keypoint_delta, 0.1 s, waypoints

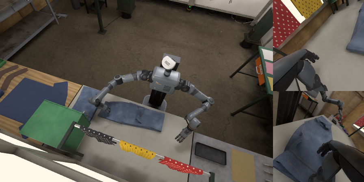R -277 1430 605, 2 100 0, 95 -2 -31, 72, tips 17 2 123, 28 91 124, 6 91 125, -17 92 121. L 500 1351 315, -1 100 2, 69 -1 73, 96, tips 17 13 122, 29 -106 123, 6 -107 125, -18 -108 121. Base. Camera 2290, 4 86 51, 100 -5 0

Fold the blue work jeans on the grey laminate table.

R501513502501501499501500499t500500500i500500500m500500500r500500500 L499500501502501498500500499t500500500i500500500m500500500r500500500 B500500500
